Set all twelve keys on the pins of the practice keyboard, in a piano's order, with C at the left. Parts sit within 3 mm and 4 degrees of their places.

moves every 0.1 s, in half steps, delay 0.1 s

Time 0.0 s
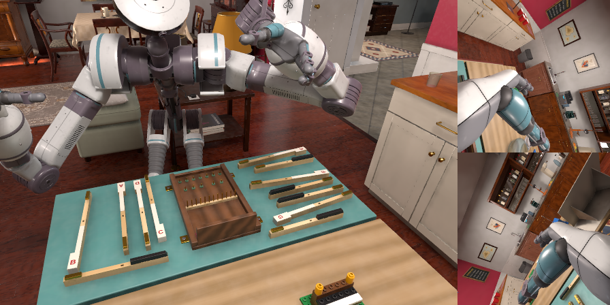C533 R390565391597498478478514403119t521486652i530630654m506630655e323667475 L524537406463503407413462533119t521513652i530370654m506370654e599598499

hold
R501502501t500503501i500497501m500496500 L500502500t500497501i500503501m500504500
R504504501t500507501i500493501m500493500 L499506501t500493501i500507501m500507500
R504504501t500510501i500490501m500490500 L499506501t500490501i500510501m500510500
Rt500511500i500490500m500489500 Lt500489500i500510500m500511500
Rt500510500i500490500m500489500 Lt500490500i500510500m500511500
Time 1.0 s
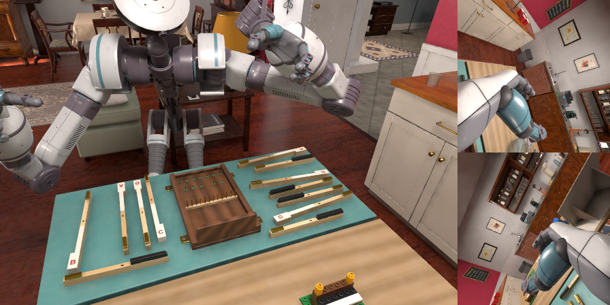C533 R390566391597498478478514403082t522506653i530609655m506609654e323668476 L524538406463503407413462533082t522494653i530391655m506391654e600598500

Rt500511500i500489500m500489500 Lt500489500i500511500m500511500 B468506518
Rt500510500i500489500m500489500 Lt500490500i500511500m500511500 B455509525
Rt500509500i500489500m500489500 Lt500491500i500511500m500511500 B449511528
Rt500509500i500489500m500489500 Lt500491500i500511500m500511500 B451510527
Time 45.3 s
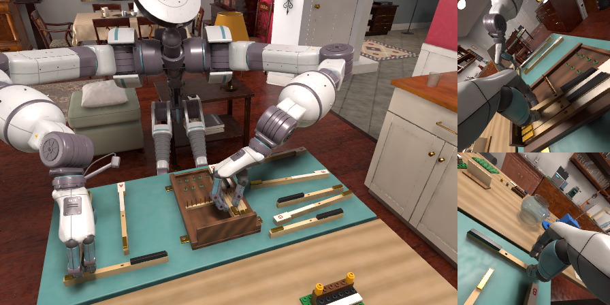C533 R421642361494600493531495405020t522538654i530579655m505578655e327567461 L500639411497598478595510531016t521460654i530424656m506423654e595573517

L509458528499516499500t501504499i500496499m500496500
L519462556497532497500t500500499i500501499m500501500
Re499500499 L525476576496544493500i500502500e524504542
L528490584494550486500m500502500e521500539
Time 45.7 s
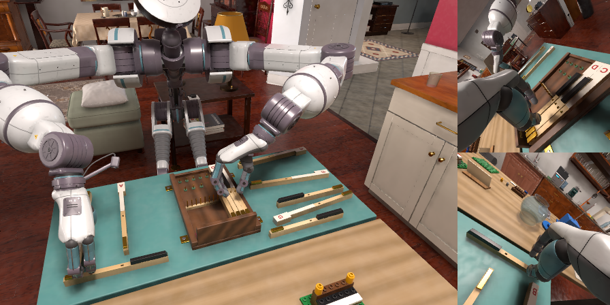C533 R421642361494600493531495405020t521538654i530579655m505578655e327567461 L504632421495597476599507511022t521463653i530421654m506421654e599574524

L527498588492550482500e521498542
L525502590494548480500e520498540
L525504587497548480500e515496534
L525508587501550479500e511498524
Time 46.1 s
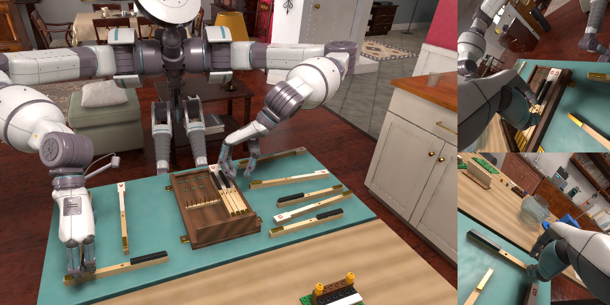C533 R420643362494600493531495405020t522538654i530579655m505578655e327568461 L510632439499596471597493476021t521463653i530422655m506421654e603573533

L527508586505552483500e509498522
L528510584512552487500e506500514
L526510580515550492500e503500508
L526514577520550497500
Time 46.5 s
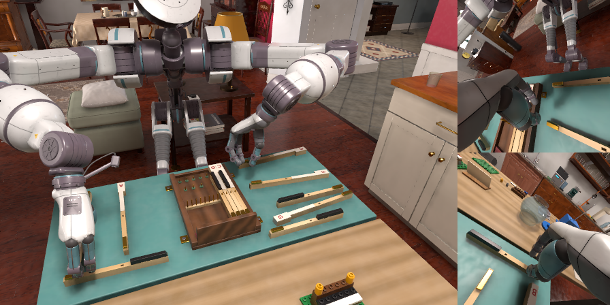C533 R421642361494600492531495405020t522538654i530579655m505578655e327567461 L515634455499597475583486446021t521463653i530422655m506421654e605573537

L526514571524550501500
L526516569526548502500
L523516563523544502500
L519516556519538504500e500506497
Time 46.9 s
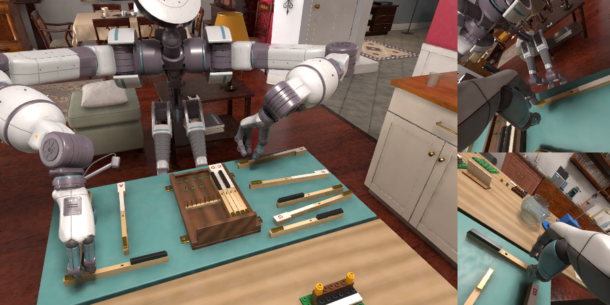C533 R421642361494600493531495405020t522538654i530579655m505578655e327567461 L521637472492599492555498417021t521463653i530422655m506421654e606577538

L514514543513528501500
L511512529508520500500
L506510517504512498500
L502508510503506500500
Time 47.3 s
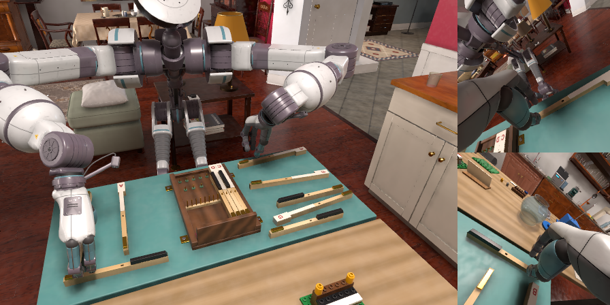C533 R421642361494600493531495405020t522538654i530579655m505578655e327567461 L523640480490600500542504409021t521463653i530422655m506421654e606577538

L500506506
L500504503501502499500
hold
L500502500500500500500
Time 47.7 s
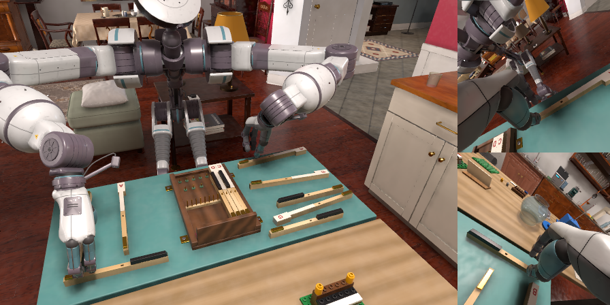C533 R421642361494600493531495405020t521538654i530579655m505578655e327567461 L523641480491600501540505408021t521463653i530422655m506421654e606578538

hold
hold
L501514499501500501500
L501526499
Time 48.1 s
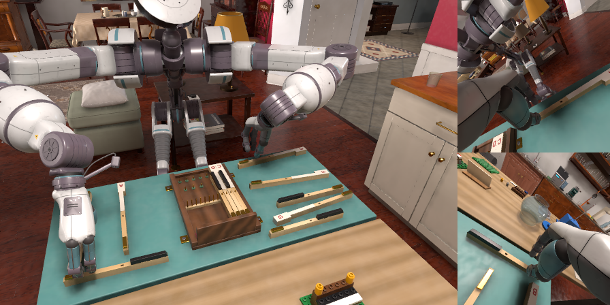C533 R421642361494600493531495405020t522538654i530579655m505578655e327567461 L523642480490599501540505409021t521463653i530422655m506421654e606578538

L503534500501500501500
L501532499e498506496
L500530500
L499524501500500500500
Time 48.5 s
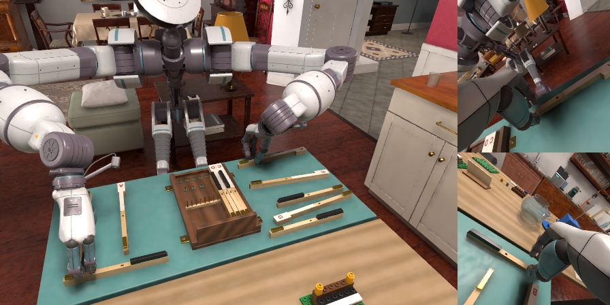C533 R421642361494600493531495405020t522538654i530579655m505578655e327568461 L524649480489599502540506409021t521463653i530422655m506421654e605580537

L500516503
hold
hold
hold
Lt501490500i500509500m500507500
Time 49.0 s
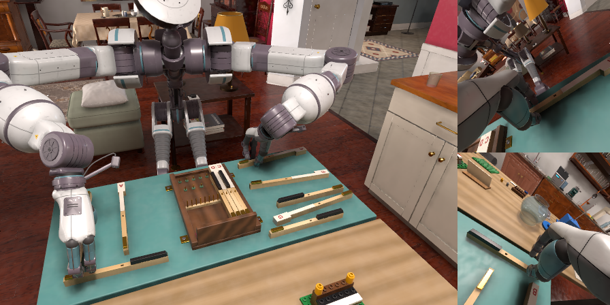C533 R421642361494600493531495405020t522538654i530579655m505578655e327568461 L524651480489599502540506409021t521463653i530422655m506421654e605581537

hold
Lt501491500i500509499
Lt500492500i500507499m500503500
Lt501487498i500511498m500505499
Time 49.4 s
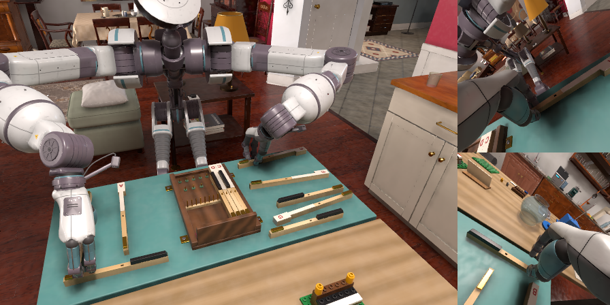C533 R421642361494600493531495405020t522538654i530579655m505578655e327568461 L524651480489599502540506409010t522457654i530428655m506427655e605581537

Lt501482496i500510498m500506498
Lt501479494i500514496m500508497
Lt501477492i499515495
Lt500479493m501510496
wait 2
L499484499
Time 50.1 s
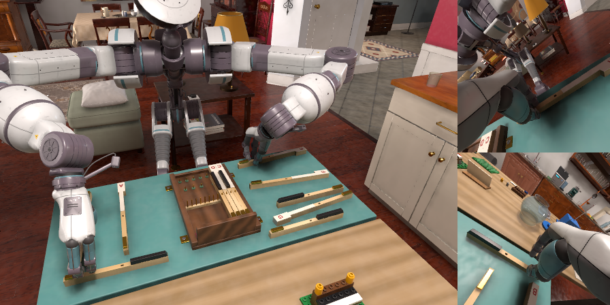C533 R421642361494600493531495405020t522538654i530579655m505578655e327568461 L524651480489599502540506409007t521456655i530429656m506428655e605581537

L497464494500498500500
L491450475494484497500e497480497
L482448452490468496500e497470497
L473454439484458493500
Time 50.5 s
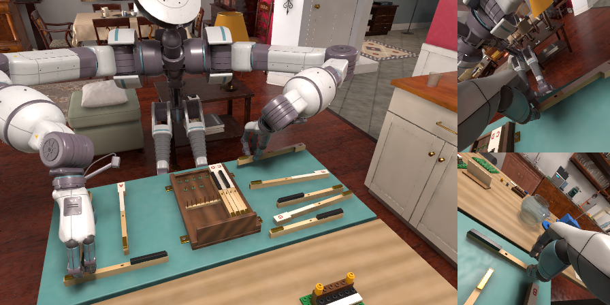C533 R421642361494600493531495405020t522538654i530579655m505578655e327567461 L522641475491600497551502414007t521456655i530429656m506428655e605577537

L468464432479454494500
L470472427477452495500
L469476425477452498500
L468478423479450502500e496484493
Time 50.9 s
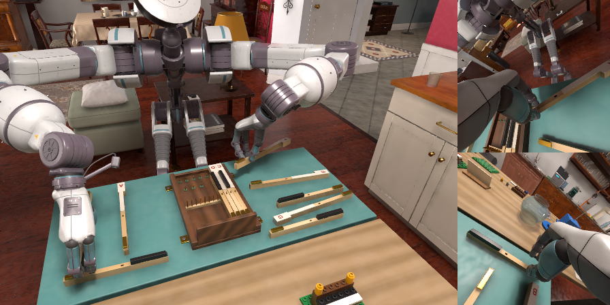C533 R421642361494600493531495405020t521538654i530579655m505578655e327567461 L516635461498598483574490433007t521456655i530429656m506428655e604575535

L466480419482450508500e494484489
L468480415488450510500
L468482412495448514500
L468484409501448517500e483500465
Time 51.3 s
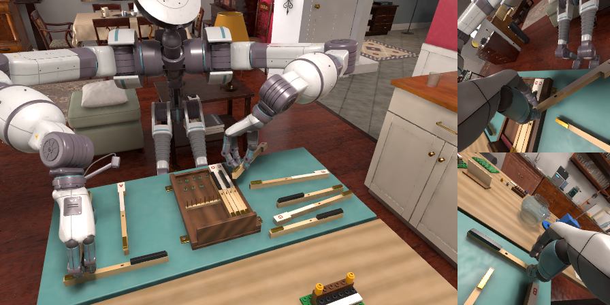C533 R420642362494600493531495405020t522538654i530579655m505578655e327568461 L509631444502596474593489466007t521456655i530429656m506428655e603572532

L468488409506450520500e479498458
L468492409509450517500e475490454
L468496412512450514500e470488450
L469498419512454508500e469482449
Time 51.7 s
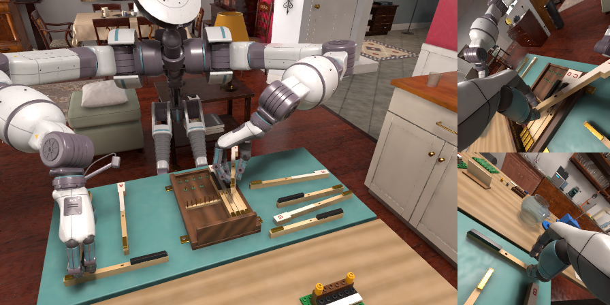C533 R421642361494600493531495405020t522538654i530579655m505578655e327568461 L502628425499598480600501502007t521456655i530429656m506428655e598571523

L474504429510460504500e467484453
L480508445506468503500e475488465
L486512462501478501500e484490479
L494514480500488500500
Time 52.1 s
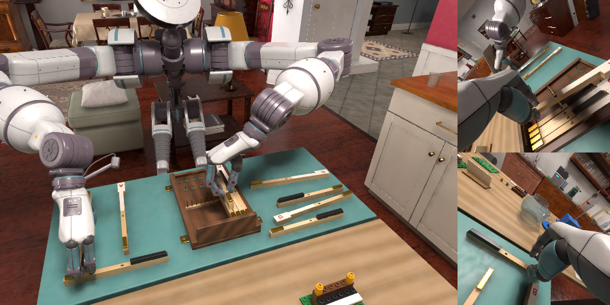C533 R420643361494600493531495405020t521538654i530579655m505578655e327568461 L496629411500599488595503530007t521456655i530429656m506428655e590567512

L497512492500494500500
hold
L499506499
L500504500497500500500
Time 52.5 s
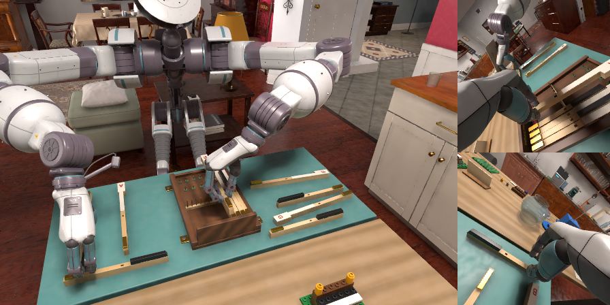C533 R421642361494600493531495405020t522538654i530579655m505578655e327568461 L496631410501599488594503533007t521456655i530429656m506428655e590567511

L500502500
L500500500500500500500
hold
hold
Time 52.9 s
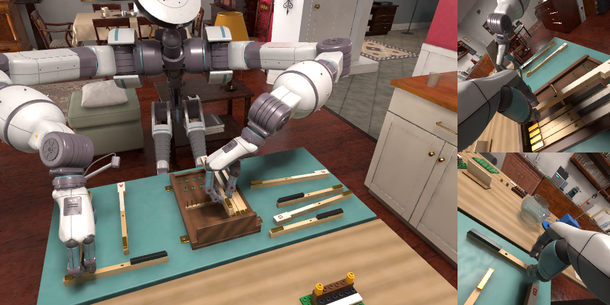C533 R421642361494600493531495405020t522538654i530579655m505578655e327568461 L496631409501599487594504533007t521456655i530429656m506428655e590567511

L503506503497500500500
L507510504493498502500
L506516503493498502500
L503516503
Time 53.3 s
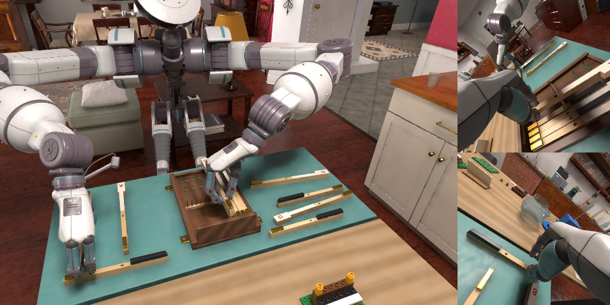C533 R420642361494600493531495405020t522538654i530579655m505578655e327568461 L497633410500599484594505534007t521456655i530429656m506428655e591568512

L500518500499500499500
L500516500499500499500
L499516501
L500516500
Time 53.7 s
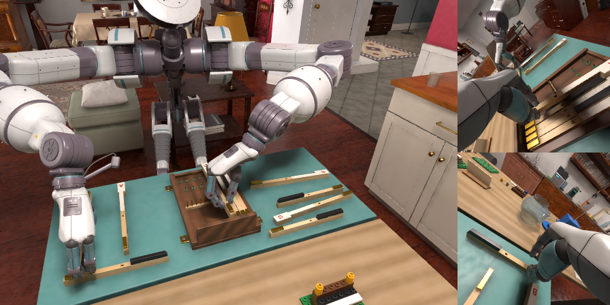C533 R420642361494600493531495405020t521538654i530579655m505578655e327568461 L497637410501599483594505534007t521456655i530429656m506428655e592570513

L500516500499502499500e500498500
L500514500
L499510501
L500510500
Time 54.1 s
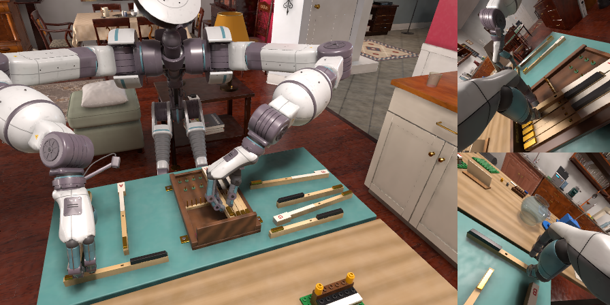C533 R421642361494600493531495405020t522538654i530579655m505578655e327568461 L497640410501598482594505533007t521456655i530429656m506428655e591570513

hold
hold
Lt497493496m500501498
Lt498490495
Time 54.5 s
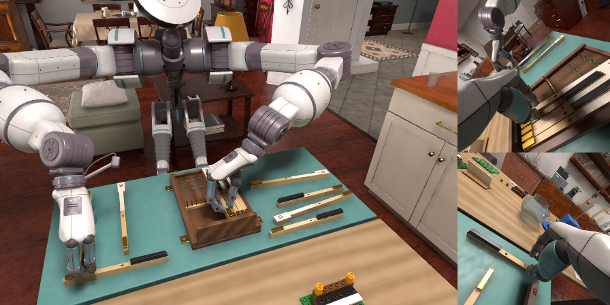C533 R421642361494600493531495405020t522538654i530579655m505578655e327568461 L497641410501598482594505533007t521456655i530429656m506428655e591571513

Lt497489494m499502497
Lt499482493
Lt499481494i500511496
Lt500492498i500505498m501501500
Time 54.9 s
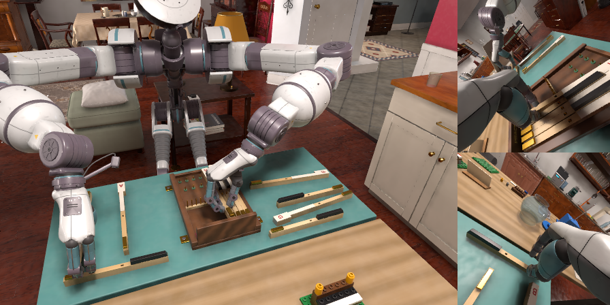C533 R420642361494600493531495405020t522538654i530579655m505578655e327568461 L496641410501598482594505533008t520457653i530430656m505428653e591571512

Lt500501501i500501500m501500501
Lt500502501i499500500
Lt500502500m500499500
Li500500499
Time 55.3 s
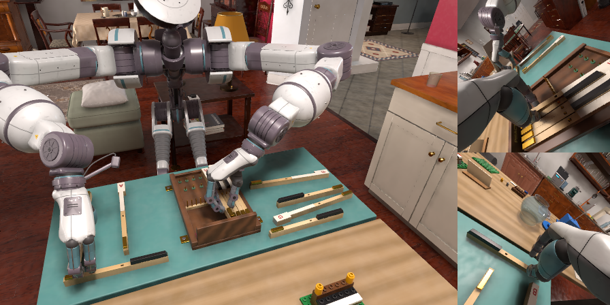C533 R421642361494600493531495405020t521538654i530579655m505578655e327568461 L497641410501598482594505533011t520459654i530428656m506427654e591571513

Lt500503499i500498499m500497499
L500486500t501505500i500494499m500494500
L501468501t501504500i500490499
L510458512499514501500t501501500i500494499m500497501
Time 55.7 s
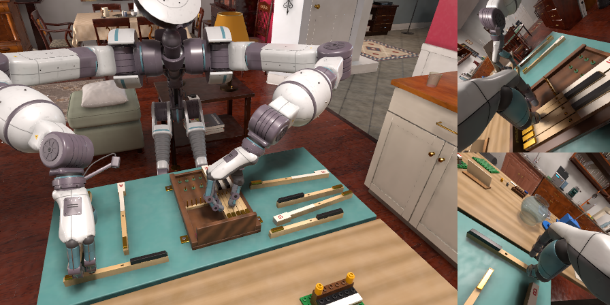C533 R421642361494600493531495405020t522538654i530579655m505578655e327568461 L497638410501598482594505533021t521464654i530423655m506422654e592570513

L522460526497530500500i500498500
L534474537494542497500t500499500i500502500e518512525
L539488543493548493500t500499500m500501500
L539496543491550489500
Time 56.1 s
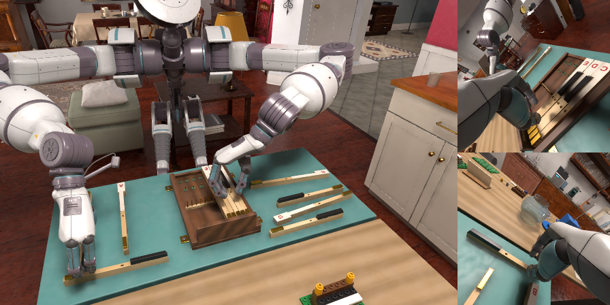C533 R421642361494600493531495405020t521538654i530579655m505578655e327567461 L502632415498598478599504510022t521463653i530421655m506421654e594572517

L538504544492550485500
L538504544492550482500e507498513
L537504546494550480500e505488510
L538506544499550480500
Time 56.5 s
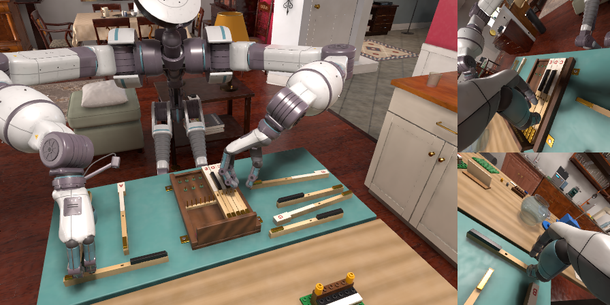C533 R420643361494600493531495405020t522538654i530579655m505578655e327568461 L511632426500596471595490470021t521463653i530422655m506422654e598573522

L539506543504550481500
L538510541508550486500
L539510540514550488500e493496487
L538512536518550492500e488494481
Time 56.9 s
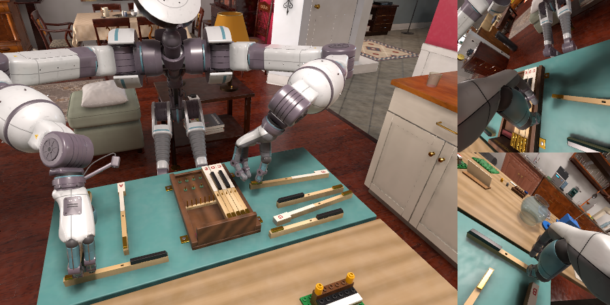C533 R421642361494600493531495405020t522538654i530579655m505578655e327568461 L519634434501596473579483441021t521463653i530422655m506422654e598573522

L536512534523548496500
L536514534525548499500
L535516533524548501500
L532516530521544501500e485508475
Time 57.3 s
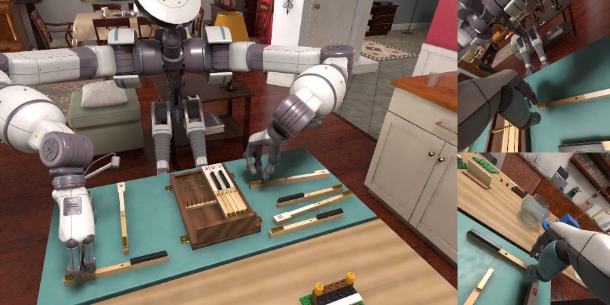C533 R420642361494600493531495405020t522538654i530579655m505578655e327568461 L526636442495599489552493415021t521463653i530422655m506422654e596574518

L529516527518538501500e488504481
L522514521513530501500e493506487
L515512514507520501500e497506494
L509510508504512498500e499502499
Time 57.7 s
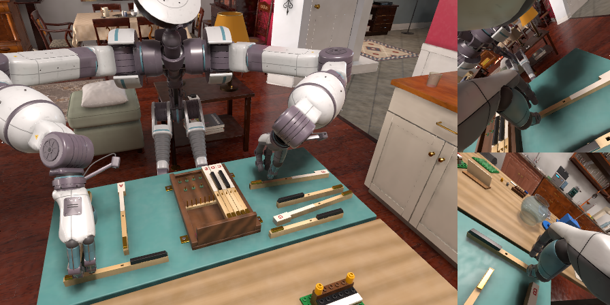C533 R421642361494600493531495405020t522538654i530579655m505578655e327568461 L532639448492600501528504404021t521463653i530422655m506422654e594576515

L504508507501508499500e499498499
L502506504e500498500
L501506501501502499500e500500500
Le499500499
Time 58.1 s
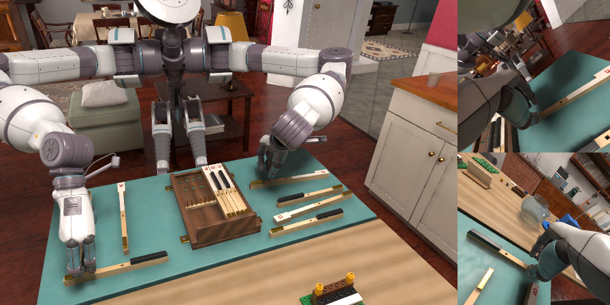C533 R421643362494600493531495405020t522538654i530579655m505578655e327567461 L533641449492600502524504403021t521463653i530422655m506422654e594576515

hold
hold
hold
L500514500501500501500
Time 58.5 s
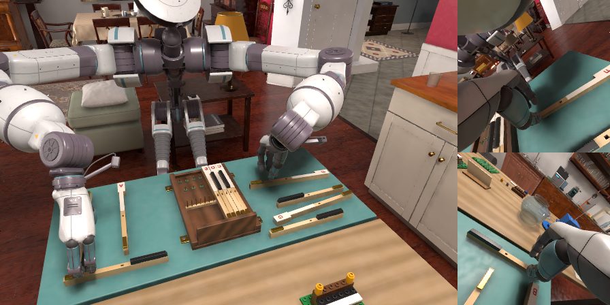C533 R421642361494600493531495405020t521538654i530579655m505578655e327567461 L533641449493600503524504403021t521463653i530422655m506422654e593576515

L500526500502500504500
L500534500502500504500
L500532500
L500530500
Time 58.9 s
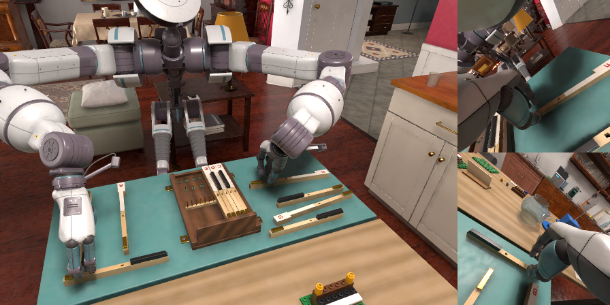C533 R421642361494600493531495405020t521538654i530579655m505578655e327567461 L533646449491599504524506403021t521463653i530422655m506422654e593579514

L500526500
L500514500
L500504500
hold
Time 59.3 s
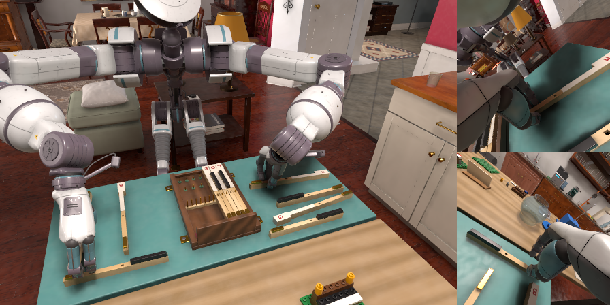C533 R421642361494600493531495405020t522538654i530579655m505578655e327567461 L533651449491599504524506403021t521463653i530422655m506422654e593581514

hold
Lt501490500i500509500m500507500
hold
Li500509500
Lt500493499i500507499
Lt500489498i500510498m500504499
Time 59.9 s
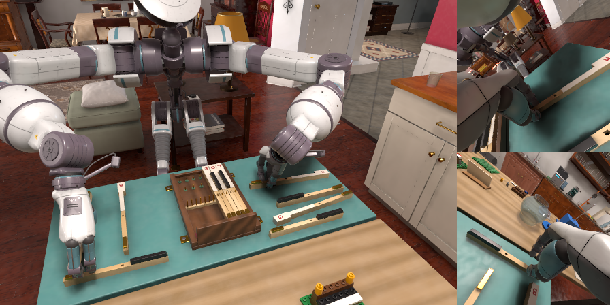C533 R421642361494600493531495405020t522538654i530579655m505578655e327567461 L533651449491599504524506403009t522457654i530428656m506427655e593581514

L500502500t501485496i500512496m500505498
Lt501481494m501506498
Lt501480493
Lt500479493m501507497
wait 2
L500484500
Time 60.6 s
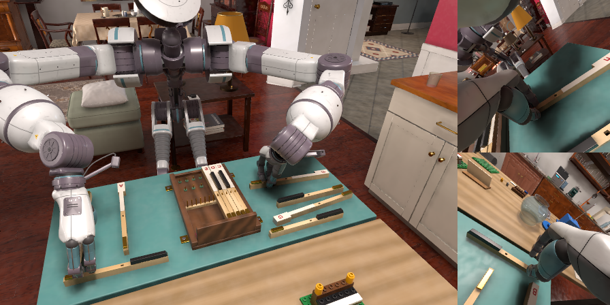C533 R420642361494600493531495405020t522538654i530579655m505578655e327567461 L533651449491599504524506403007t522455654i530429656m506428655e593581514

L499464499500498500500e500478500
L487448488496484499500
L474442475490470496500
L465448470486460495500
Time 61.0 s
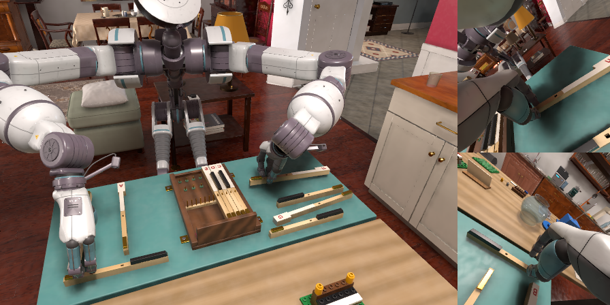C533 R421643361494600493531495405020t522538654i530579655m505578655e327567461 L531643447491600501532503405007t522455654i530429656m506428655e594577515

L462460467480454495500e508474515
L461468466477452495500
L459472464477452498500
L458474463479452502500
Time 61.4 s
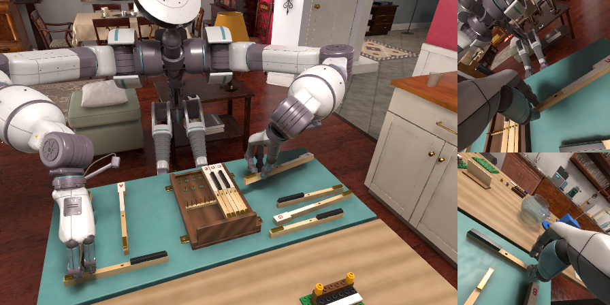C533 R421642361494600493531495405020t522538654i530579655m505578655e327568461 L524635440497599487557491419007t522455654i530429656m506428655e595573517

L459476462479450505500e508486515
L459478459483450509500
L458478457490450513500
L456482456496450516500
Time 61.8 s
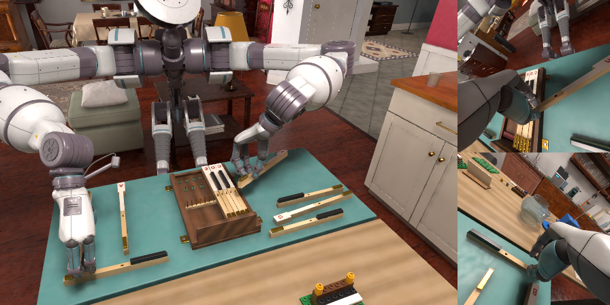C533 R421642361494600493531495405020t522538654i530579655m505578655e327568461 L515629431502596473583483446007t522455654i530429656m506428655e596570520

L456484453499450518500e496498493
L458486452506450520500e491496486
L458488452510452518500e487498479
L458494452512452517500e485494478
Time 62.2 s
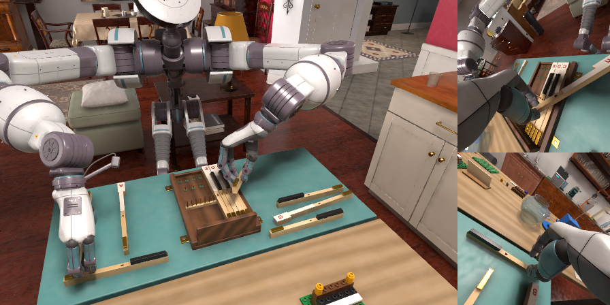C533 R421642361494600493531495405020t522538654i530579655m505578655e327567461 L506626422501597475598494480007t522455654i530429656m506428655e595570518

L456498453513452512500e481484474
L461508457512452508500
L462514462507458504500
L474522472504468501500
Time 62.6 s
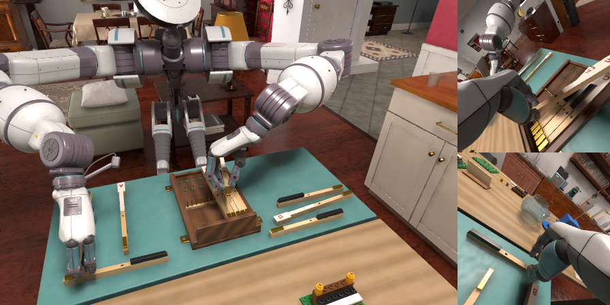C533 R421642361494600493531495405020t522538654i530579655m505578655e327567461 L497625413499599485599503515007t521455654i530429656m506428655e590567512

L482524481503478500500
L493522490500488500500
L496516496
L497512500
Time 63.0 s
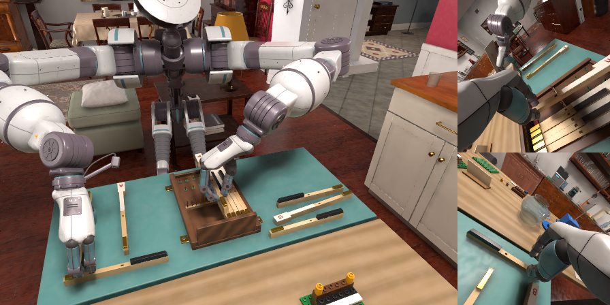C533 R421642361494600493531495405020t522538654i530579655m505578655e327567461 L493630408501599488594503533007t522455654i530429656m506428655e588566509

L500508500e499498499
hold
hold
hold
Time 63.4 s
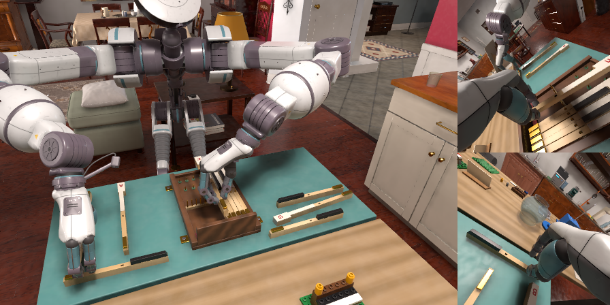C533 R421642361494600493531495405020t522538654i530579655m505578655e327567461 L493631408501599488594503533007t521455654i530429656m506428655e588566508

hold
R501514501 L504504501496498502500
R501528501497500500500 L506512503493496502500
R501536501 L506518503493496502500
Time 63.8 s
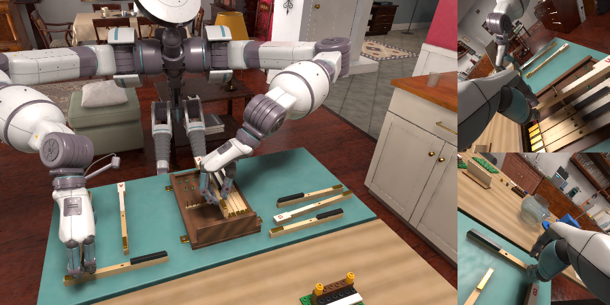C533 R421644362494600493531495405020t522538654i530579655m505578655e327569461 L493632408500599486594504534007t521455654i530429656m506428655e589567510

R500532500497500500500 L501516501494498500500
R500532500 L501516501
R499528501 L499516501
R500516500 L499518501499502499500
